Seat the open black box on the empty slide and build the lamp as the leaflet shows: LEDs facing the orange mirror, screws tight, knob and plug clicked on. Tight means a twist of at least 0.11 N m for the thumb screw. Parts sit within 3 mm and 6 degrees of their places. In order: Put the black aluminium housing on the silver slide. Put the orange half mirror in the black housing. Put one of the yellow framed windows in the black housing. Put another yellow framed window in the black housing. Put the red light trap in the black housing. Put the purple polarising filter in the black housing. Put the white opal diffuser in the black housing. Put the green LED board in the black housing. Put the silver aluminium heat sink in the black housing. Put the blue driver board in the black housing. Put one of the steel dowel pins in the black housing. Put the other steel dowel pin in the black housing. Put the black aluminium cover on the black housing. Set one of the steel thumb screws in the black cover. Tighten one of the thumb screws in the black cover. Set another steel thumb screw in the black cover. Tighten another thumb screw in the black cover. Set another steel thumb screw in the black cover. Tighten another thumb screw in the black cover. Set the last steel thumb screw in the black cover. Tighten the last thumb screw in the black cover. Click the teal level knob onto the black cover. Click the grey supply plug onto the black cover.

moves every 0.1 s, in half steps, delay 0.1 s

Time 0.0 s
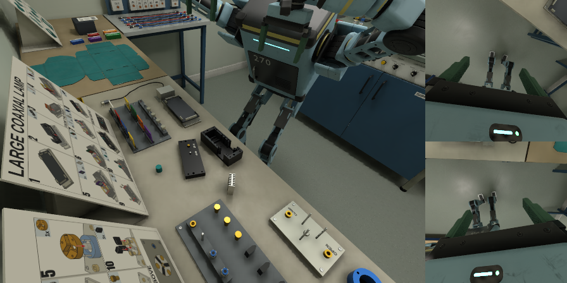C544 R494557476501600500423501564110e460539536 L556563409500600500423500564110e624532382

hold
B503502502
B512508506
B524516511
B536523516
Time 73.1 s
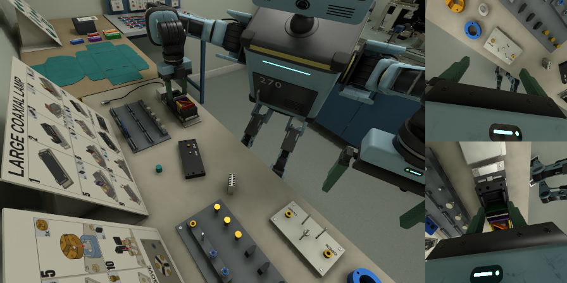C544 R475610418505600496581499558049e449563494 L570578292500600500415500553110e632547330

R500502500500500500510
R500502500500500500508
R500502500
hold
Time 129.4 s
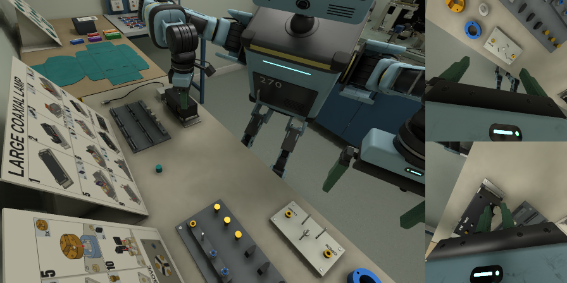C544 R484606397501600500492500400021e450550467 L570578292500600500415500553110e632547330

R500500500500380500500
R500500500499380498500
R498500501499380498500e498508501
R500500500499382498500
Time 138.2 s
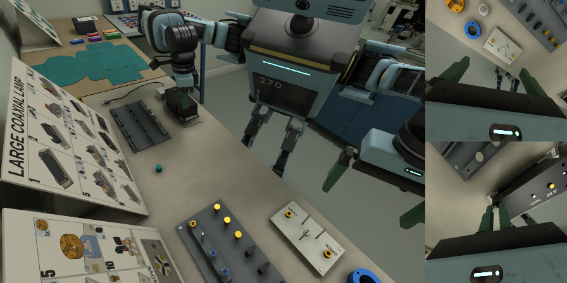C544 R484606397501600500489500599013e448559466 L570578292500600500415500553110e632547330

R500500500502620499500
R501498502500620500500
R501498502501620502500e503486501
R501498502501620502500
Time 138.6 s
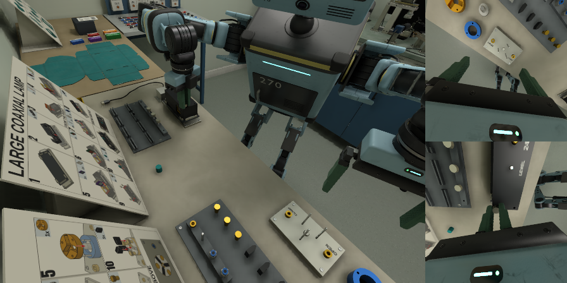C544 R484606397501600500571499571013e448558466 L570578292500600500415500553110e632547330

R503498501500618500500
R501500502500618500500e504486500
R501500502502620499500
R503498501502620499500
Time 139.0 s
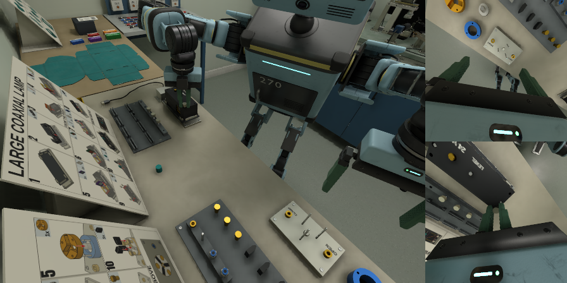C544 R484606397501600500599499490013e449555467 L570578292500600500415500553110e632547330

R503498501503620501500e503486498
R503498501503618501500
R503498501500618500500
R503498501500620500500e504486502
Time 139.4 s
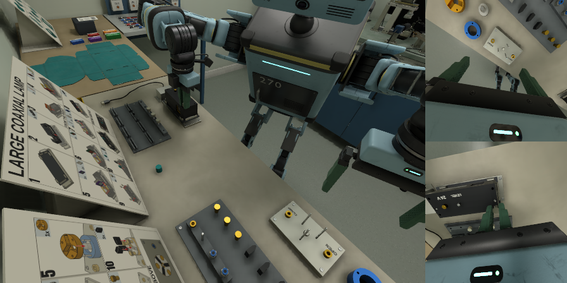C544 R484606397501600500555500416013e449553467 L570578292500600500415500553110e632547330

R503500501502620499500
R503500501502620499500
R503498501503620501500e505484497
R503498501503574501510
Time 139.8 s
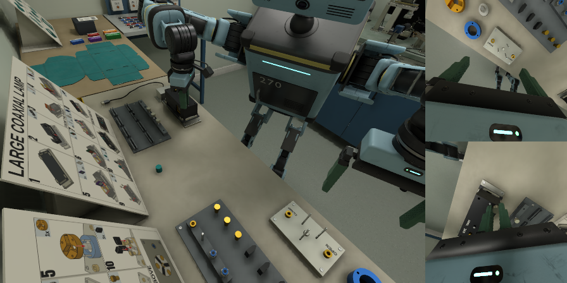C544 R484606397501600500469500405013e450551468 L570578292500600500415500553110e632547330

R503498501502480499508
R500500500500408500500
R497502499500382500500e497508499
R500500500500380500500
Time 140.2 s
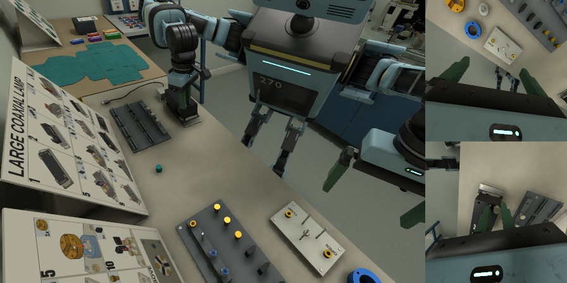C544 R484606397501600500469500405021e450551467 L570578292500600500415500553110e632547330

R500498500499380498500
R500500500499378498500
R500502500500378500500e498510497
R500500500500380500500
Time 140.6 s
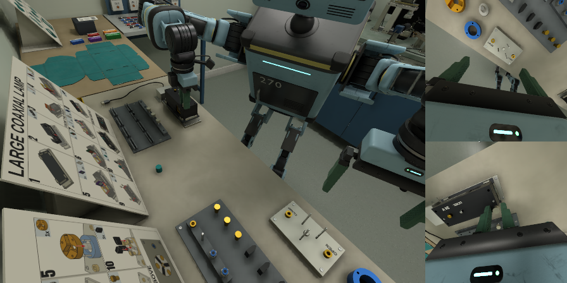C544 R484606397502600500556499417021e449553467 L570578292500600500415500553110e632547330

R500500500500380500500
R500500500499380498500e498506501
R500500500499378498500
R500498500499378498500
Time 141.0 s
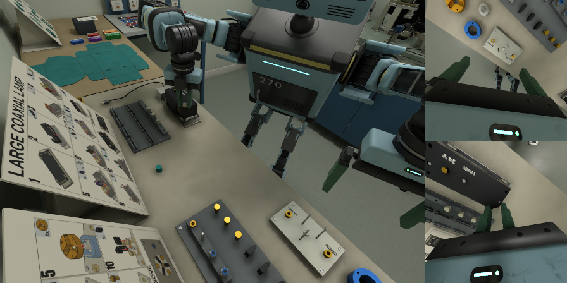C544 R484606398501600501600499491021e449555466 L570578292500600500415500553110e632547330

R500500500500380500500
R499502498498380501500e499506498
R500502500499380498500
R500500500499380498500
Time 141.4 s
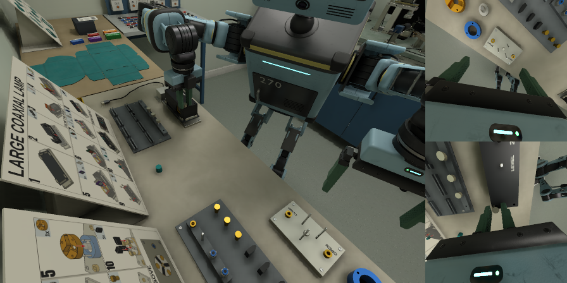C544 R484606397501600501576499565021e449558466 L570578292500600500415500553110e632547330

R500500500500380500500
R500500500500378500500e499506498
R500500500500378500500
R500498500499380498500
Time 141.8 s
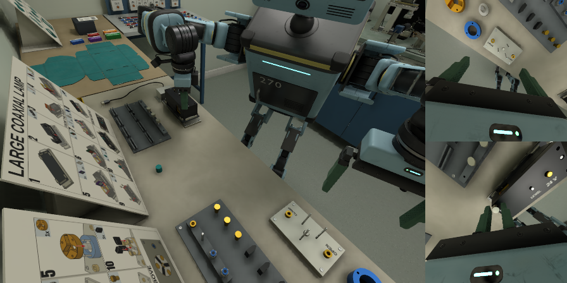C544 R484606397501600501486500599021e448560466 L570578292500600500415500553110e632547330

R500500500499380498500e498508501
R498502501500380500500
R500500500500382500500
R500500500500384500500e499508498
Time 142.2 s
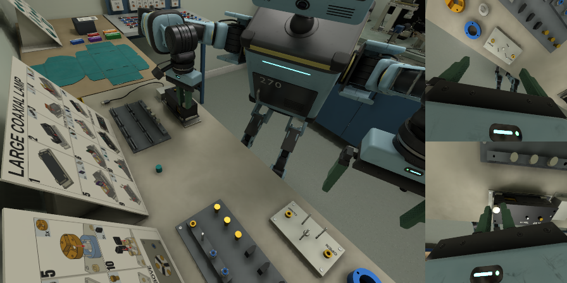C544 R484606397501600500414501551021e448562465 L570578292500600500415500553110e632547330

R500500500500386500500
R500500500500414500479
R500500500500500500500e500498500
R500500500500582500500e503486501
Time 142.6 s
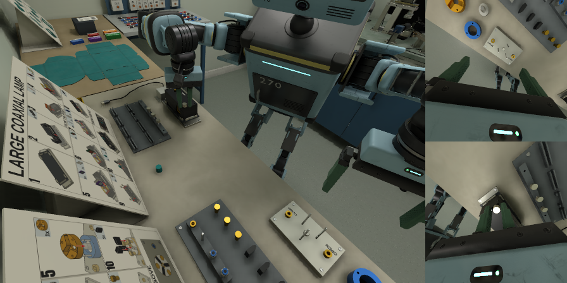C544 R484606397501600500403501476016e448564465 L570578292500600500415500553110e632547330

R501500502500616500500
R501500502500620500500
R501500502502620499500e503488501
R501500502502622499500
